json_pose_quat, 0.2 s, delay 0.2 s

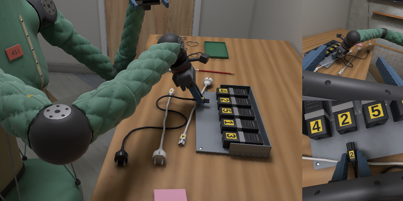R 795 28 42, 51 7 -86, 13 -99 0, 20. L 563 278 279, 47 -88 -7, -88 -47 -4, 110. Camera 853 -899 576, -20 83 -51, 97 24 1
{"right": {"position": [0.795, 0.028, 0.042], "rotation": [0.017, -0.962, -0.065, -0.265], "gripper": 0.020}, "left": {"position": [0.563, 0.278, 0.279], "rotation": [0.340, 0.620, -0.388, 0.591], "gripper": 0.110}}

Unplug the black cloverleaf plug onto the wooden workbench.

{"right": {"position": [0.779, 0.032, 0.043], "rotation": [0.020, -0.961, -0.079, -0.264], "gripper": 0.000}, "left": {"position": [0.562, 0.278, 0.279]}}
